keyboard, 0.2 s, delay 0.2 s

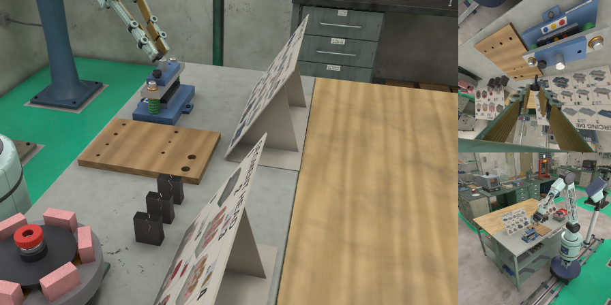R -184 447 1157, 53 67 -53, 70 0 71, 24. Base. Camera 1515, 1 56 83, 100 -2 0

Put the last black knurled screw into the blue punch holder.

> d1 r3 w21 k5 l5 x10
